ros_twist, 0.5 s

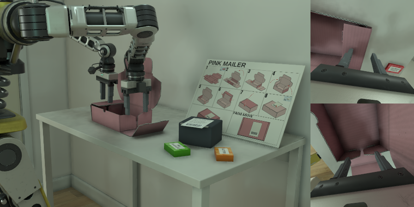R 470 -90 878, 1 0 -100, 100 -4 1, 72. L 477 142 891, 1 8 -100, 4 100 8, 54. Base. Camera -326 -1181 1172, 62 76 -19, 78 -63 0

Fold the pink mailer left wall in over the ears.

right_twist: {linear: {x: 0.000, y: 0.000, z: 0.000}, angular: {x: 0.00, y: 0.00, z: 0.00}}
right_gripper: {position: 0.073}
left_twist: {linear: {x: 0.000, y: 0.000, z: -0.010}, angular: {x: -0.20, y: 0.01, z: 0.00}}
left_gripper: {position: 0.072}
cmd_vel: {linear: {x: 0.000, y: 0.000}, angular: {z: 0.000}}
